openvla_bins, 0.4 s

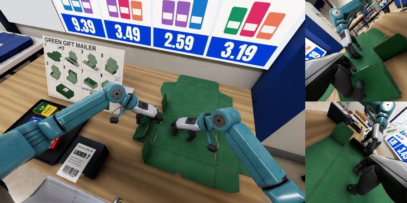R 125 146 631, 0 64 77, -86 -40 33, 42, tips 15 19 124, 21 76 125, 4 75 125. L -9 96 648, 12 64 76, -99 7 10, 21, tips 16 -18 106, 17 -66 108, 6 -44 74. Base. Head 19 50. Camera 595, 0 -64 -77

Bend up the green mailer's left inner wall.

128 128 128 128 128 128 104 128 128 128 128 127 128 128 128 128 97 114 123 128 146 149 47 128 128 128 129 133 128 128 128 128 128 128 128 128 128
